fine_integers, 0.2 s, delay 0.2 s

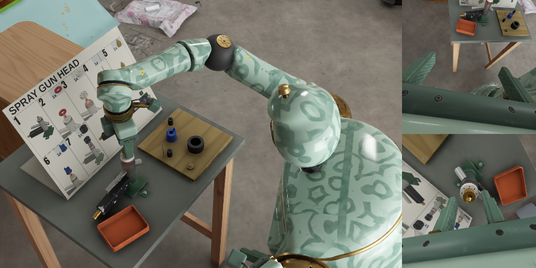R 603 -64 170, 0 0 -100, -65 76 0, 42. L 276 272 317, 61 -45 -65, -59 -80 -1, 110. Base. Camera 213 651 1125, 17 -64 -75, -96 -27 1
60344,-6417,17019,10908,-29426,-49,4205,27573,27203,31668,25073,-8307,11576,11000,0,0,0

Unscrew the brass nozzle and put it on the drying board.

60369,-6433,15481,8230,-30345,-34,4205,27566,27188,31676,25072,-8309,11586,11000,10,18,0
